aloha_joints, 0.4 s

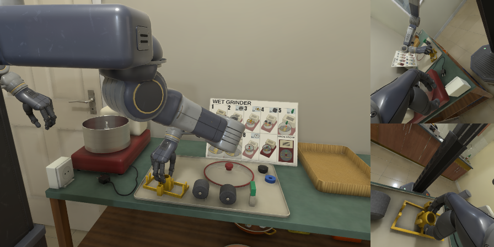R joints 40 61 -89 70 93 -102 -122, 405 -185 55, 0 0 -100, -90 43 0, 32, tips 15 21 125, 24 68 126, 7 69 126, -10 40 66, -21 39 59. L joints 71 48 -49 108 88 -112 -69, 378 278 238, 21 1 -98, 0 100 1, 26, tips 15 -26 124, 24 -67 126, 7 -67 125, -10 -40 66, -21 -39 60. Torso joints 644. Base. Camera -369 -390 542, 93 16 -32, 17 -98 1
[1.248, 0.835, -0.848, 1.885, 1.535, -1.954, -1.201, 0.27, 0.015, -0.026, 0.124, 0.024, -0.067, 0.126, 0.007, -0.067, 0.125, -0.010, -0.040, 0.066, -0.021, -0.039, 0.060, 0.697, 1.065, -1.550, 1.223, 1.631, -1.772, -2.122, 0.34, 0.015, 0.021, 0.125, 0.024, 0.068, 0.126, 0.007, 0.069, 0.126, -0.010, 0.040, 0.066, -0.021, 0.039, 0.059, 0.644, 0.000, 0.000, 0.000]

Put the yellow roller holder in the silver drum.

[1.248, 0.835, -0.848, 1.886, 1.535, -1.955, -1.201, 0.27, 0.015, -0.027, 0.124, 0.024, -0.067, 0.126, 0.007, -0.068, 0.125, -0.010, -0.041, 0.066, -0.021, -0.039, 0.060, 0.703, 1.077, -1.537, 1.247, 1.642, -1.789, -2.102, 0.13, 0.020, 0.066, 0.105, 0.021, 0.046, 0.117, 0.005, 0.048, 0.116, -0.010, 0.040, 0.062, -0.020, 0.039, 0.056, 0.644, 0.000, 0.000, 0.000]
